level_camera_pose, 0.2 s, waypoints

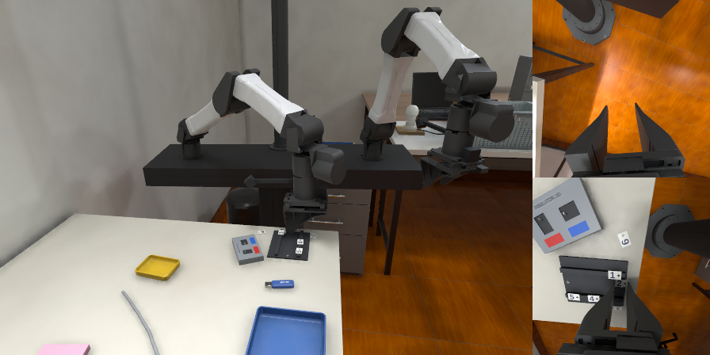R 42 452 704, 4 100 -4, 20 4 98, 20. L 399 353 737, -1 100 0, 97 1 26, 45. Camera 1250, -1 41 91, 100 3 0
R511613426504600496520504598020 L600588434499600500597501526045

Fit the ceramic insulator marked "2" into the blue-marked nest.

R511610426503600496520503598018
